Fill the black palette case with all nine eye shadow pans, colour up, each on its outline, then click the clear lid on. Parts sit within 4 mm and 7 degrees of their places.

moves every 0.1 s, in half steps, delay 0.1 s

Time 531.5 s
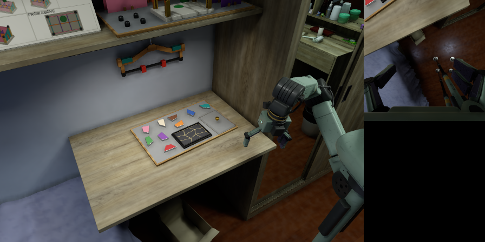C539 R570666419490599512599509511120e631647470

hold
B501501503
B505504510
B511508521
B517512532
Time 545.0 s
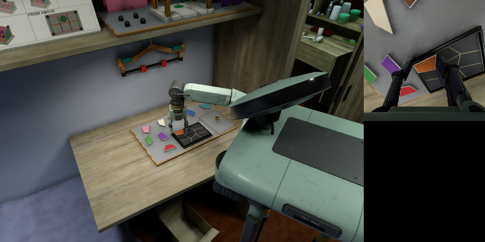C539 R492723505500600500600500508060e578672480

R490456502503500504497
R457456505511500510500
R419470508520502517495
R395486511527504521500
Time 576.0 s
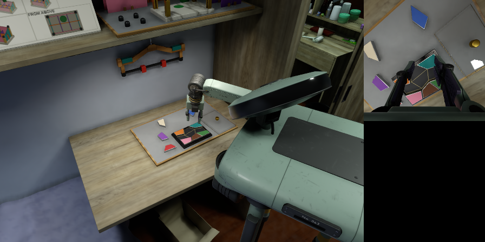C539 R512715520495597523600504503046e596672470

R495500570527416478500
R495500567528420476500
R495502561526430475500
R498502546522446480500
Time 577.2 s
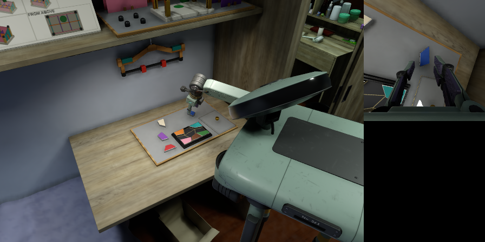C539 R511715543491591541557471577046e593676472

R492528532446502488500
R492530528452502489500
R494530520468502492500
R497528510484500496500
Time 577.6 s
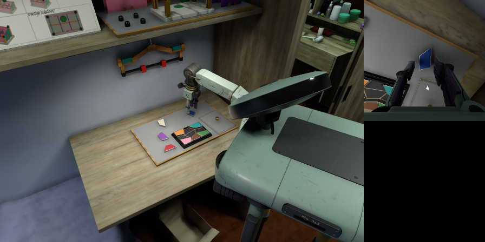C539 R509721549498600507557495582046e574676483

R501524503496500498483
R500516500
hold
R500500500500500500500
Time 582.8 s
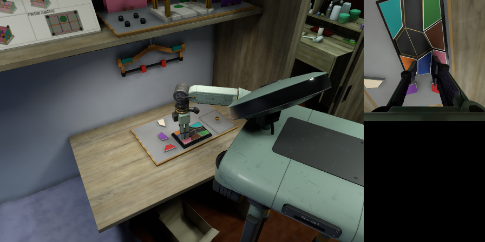C539 R498722497500600500532500405032e585666474

hold
hold
hold
hold
hold
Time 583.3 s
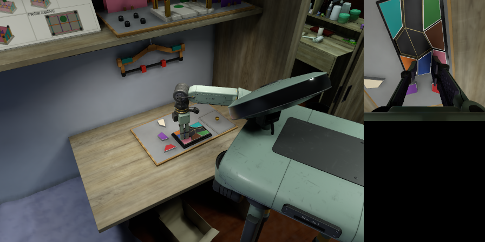C539 R498722497501600500532500405034e585666474

hold
hold
hold
R499480497502500501500
R496460491504498505504
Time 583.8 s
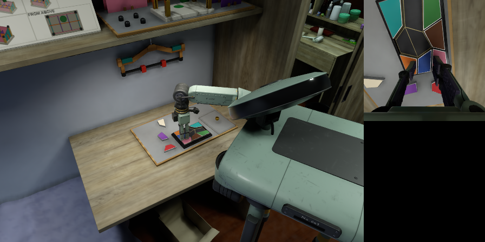C539 R497722497500600500532500405039e585666474

R478460464514488512500
R461472437528480519507
R450486422536476521500e519490485
R451494421536476521500
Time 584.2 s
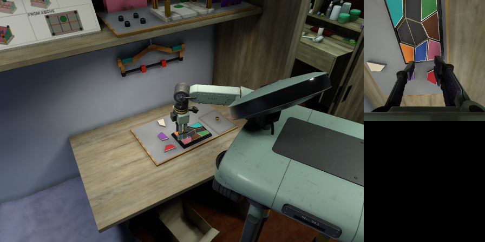C539 R493715490492599511539513409046e587662471

R462500439527480517500
R474502459519486512500
R488500480508494506500
R497500494
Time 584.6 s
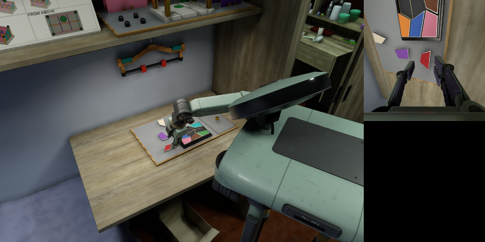C539 R485714477478593530548537421046e588660470

hold
hold
hold
R495508506490502493500
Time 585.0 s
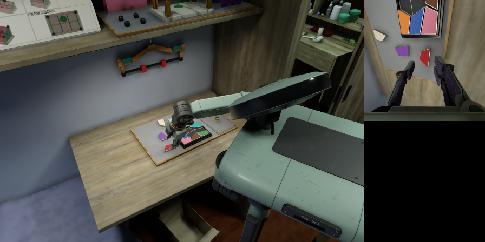C539 R484714476476592530548538421046e588660470

R489516512481504485500
R484524519466508478500
R484530521460510473500
R485532519467508476500
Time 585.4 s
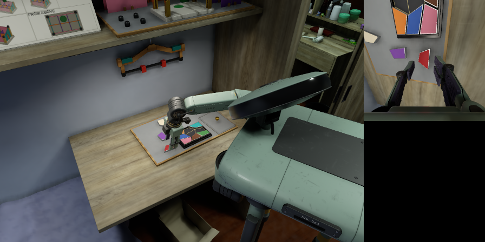C539 R482717478486598517549522415046e581660474

R489532512480506483500
R495530504489502490500
R499526502496500498484
hold
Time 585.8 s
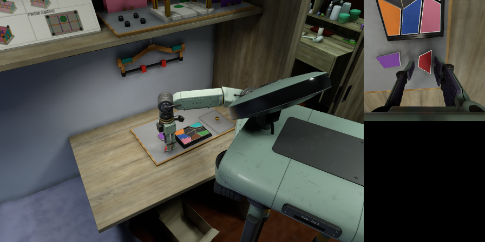C539 R480724481500600500546500411046e570662479

hold
R500500500
hold
R500500500500500500494
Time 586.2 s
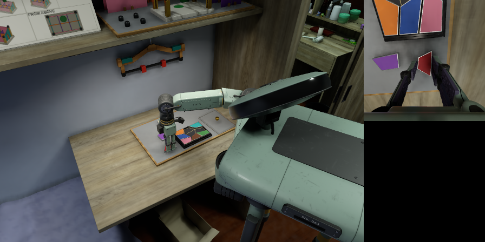C539 R480726481500600500546500411034e571663480

hold
hold
hold
hold
R502478501
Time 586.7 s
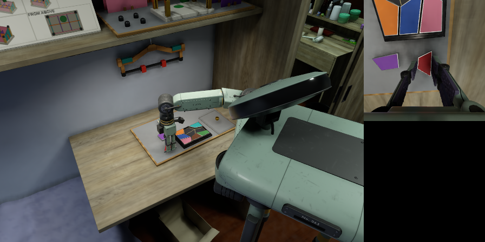C539 R480726481500600500546500411033e571663480

R505458507e503490495
R525454533500494500500e521498490
R548466563500488500500e538508488
R567478584500484500500e549518487
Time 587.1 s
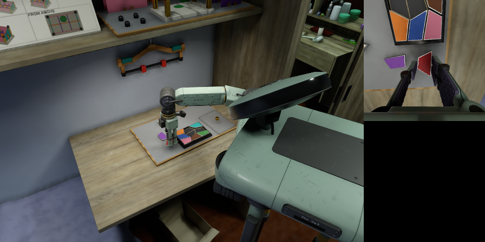C539 R484718486500600500549500413033e573662478

R574490592501482498500
R572498591501482498500
R567502584501484498500
R546512555501490498500
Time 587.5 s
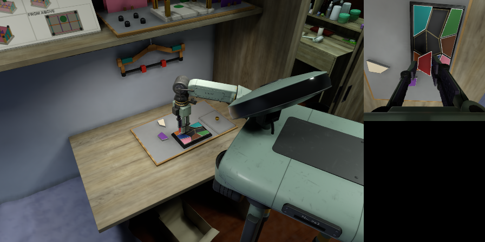C539 R499716505500600499560500420033e583666476

R526520532503494499500
R507516513
R501506503
hold
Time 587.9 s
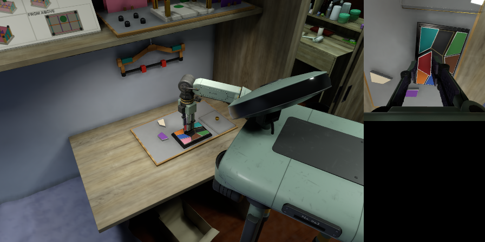C539 R504719511500600500563500422033e586669475

hold
R500502500
R503504499
R503508499
R500510500
